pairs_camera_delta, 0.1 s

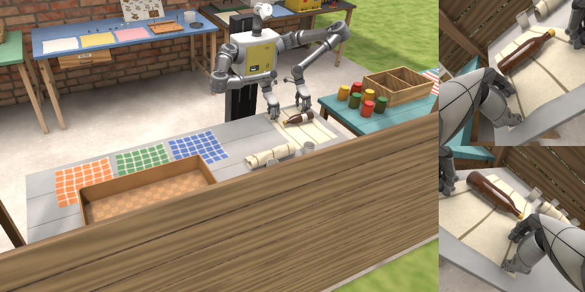R 332 -196 2125, 0 78 62, 43 56 -71, 49, tips 13 18 134, 25 84 135, 6 84 135, -11 84 131. L 523 -249 2195, 0 78 62, -42 -56 71, 49, tips 13 -18 134, 24 -83 136, 6 -83 135, -12 -85 132. Base. Camera 1188, 0 -78 -62

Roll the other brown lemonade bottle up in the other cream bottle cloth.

R: position x=+0 y=+1 z=+1 thumb thumb_x=+0 thumb_y=+0 thumb_z=+0 index index_x=+0 index_y=+0 index_z=+0 middle middle_x=+0 middle_y=-1 middle_z=+0 ring ring_x=+0 ring_y=+0 ring_z=+0 | L: position x=+0 y=+3 z=+2 rotation rx=+0.2 ry=+0.0 rz=+0.1 grip=+1 thumb thumb_x=+0 thumb_y=+0 thumb_z=+0 index index_x=+1 index_y=-1 index_z=+0 middle middle_x=+0 middle_y=+0 middle_z=+0 ring ring_x=+0 ring_y=+0 ring_z=+0 | base forward=+0 left=+0 turn_left=+0.0
